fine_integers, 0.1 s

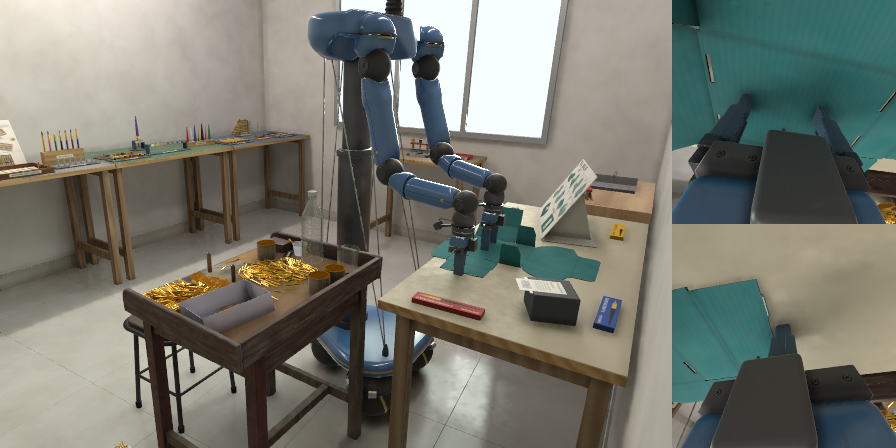R 475 -330 12, 0 0 -100, 1 -100 0, 0. L 478 -20 15, 0 0 -100, 1 -100 0, 90. Base. Camera 905 -1683 596, -53 79 -30, 83 56 2
47497,-32970,1204,31401,87,39,0,47757,-2018,1481,-31414,-193,-50,9028,0,0,0

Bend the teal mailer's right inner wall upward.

47742,-32070,1023,31404,88,-3,4,47649,-1892,353,-31405,-181,25,9046,-1,0,-3
